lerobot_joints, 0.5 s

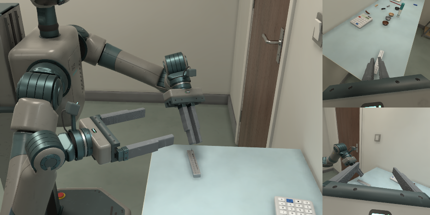R joints -8 42 69 142 -77 73 -4, 397 -423 243, 87 49 -7, 49 -87 -3, 128. L joints 63 1 -58 110 -125 86 -145, 525 -231 74, 21 -65 -73, -84 -50 20, 14. Torso joints 536. Camera 405 -1155 687, 1 88 -47, 100 -2 -1
{"right_j1.pos": -8.3, "right_j2.pos": 41.6, "right_j3.pos": 68.6, "right_j4.pos": 141.8, "right_j5.pos": -76.7, "right_j6.pos": 72.8, "right_j7.pos": -4.2, "right_grip.pos": 100, "left_j1.pos": 63.4, "left_j2.pos": 0.9, "left_j3.pos": -58.3, "left_j4.pos": 110.0, "left_j5.pos": -124.9, "left_j6.pos": 85.6, "left_j7.pos": -144.6, "left_grip.pos": 11, "t1.pos": 535.8}

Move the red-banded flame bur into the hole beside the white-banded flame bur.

{"right_j1.pos": -8.3, "right_j2.pos": 41.6, "right_j3.pos": 68.6, "right_j4.pos": 141.8, "right_j5.pos": -76.7, "right_j6.pos": 72.8, "right_j7.pos": -4.2, "right_grip.pos": 100, "left_j1.pos": 64.5, "left_j2.pos": 0.6, "left_j3.pos": -64.3, "left_j4.pos": 111.5, "left_j5.pos": -131.6, "left_j6.pos": 82.5, "left_j7.pos": -150.7, "left_grip.pos": 11, "t1.pos": 535.8}
